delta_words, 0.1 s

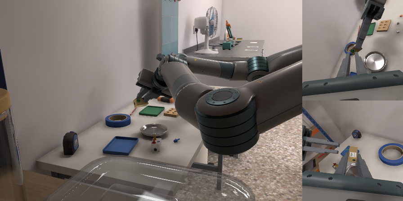R -33 310 1065, -62 46 -63, -37 54 76, 30. L -37 278 994, -38 53 76, 89 43 14, 17. Camera 442, -1 28 96, 100 2 0

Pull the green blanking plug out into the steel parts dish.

R up 1 tipaway 0 close 10 L left 9 down 15 away 18 tipaway 0
